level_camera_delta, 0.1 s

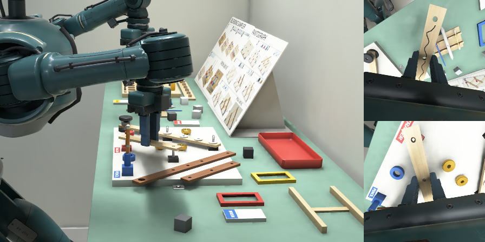R -67 402 1388, 0 100 0, 56 0 83, 24. L -126 302 1809, 0 100 0, 56 0 83, 25. Base. Camera 442, 1 25 97, 100 -2 0

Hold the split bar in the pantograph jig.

R499506500500500500494 L500500500500500500494 B500500500
